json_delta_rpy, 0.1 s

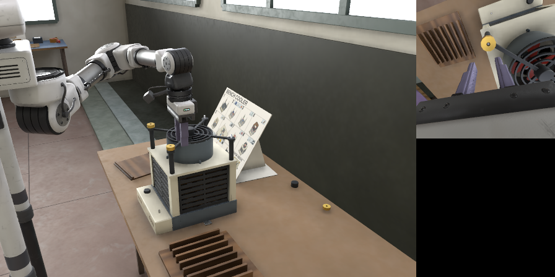R 584 -81 309, 0 0 -100, 7 100 0, 35. Base. Camera 248 -990 725, 38 83 -40, 90 -43 -2

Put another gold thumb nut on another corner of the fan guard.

{"arm": {"position": {"x": 14.4, "y": -6.9, "z": 0.9}, "rotation": {"roll": 0.3, "pitch": -0.3, "yaw": 6.7}}}
